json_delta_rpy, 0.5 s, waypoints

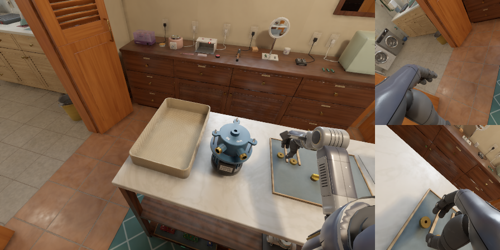R 439 -503 67, 0 0 -100, 91 -42 0, 39, tips 15 19 124, 23 74 125, 6 74 125, -10 40 66, -21 39 60. L 378 441 307, 0 0 -100, -94 -35 -1, 96, tips 15 12 123, 21 -106 124, 4 -106 125, -13 -107 122, -28 -104 102. Base. Head -12 45. Camera 95 0 645, 70 -15 -70, -21 -98 1

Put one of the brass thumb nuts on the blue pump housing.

{"right": {"position": {"x": 11.7, "y": 0.3, "z": -25.7}, "rotation": {"roll": 0.0, "pitch": -0.1, "yaw": 0.8}, "thumb": {"thumb_x": 0.2, "thumb_y": -0.3, "thumb_z": 0.0}, "index": {"index_x": 0.0, "index_y": 0.9, "index_z": 0.0}, "middle": {"middle_x": 0.0, "middle_y": 0.8, "middle_z": 0.0}, "ring": {"ring_x": -0.1, "ring_y": 0.1, "ring_z": -0.3}, "little": {"little_x": 0.0, "little_y": 0.0, "little_z": -1.0}}, "left": {"position": {"x": 0.5, "y": 0.4, "z": -0.3}, "rotation": {"roll": 0.0, "pitch": 0.4, "yaw": -0.5}}, "base": {"forward": 0.0, "left": 0.1, "turn_left": 0.0}}
